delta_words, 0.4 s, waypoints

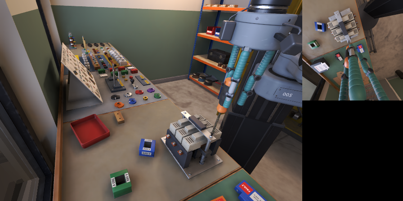R 223 200 336, 0 100 1, 68 -1 73, 37. Base. Camera 1345, 2 54 84, 100 -4 0

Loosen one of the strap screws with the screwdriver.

R left 1 down 1 away 12 tipaway 1 ccw 54 close 17 B500500500
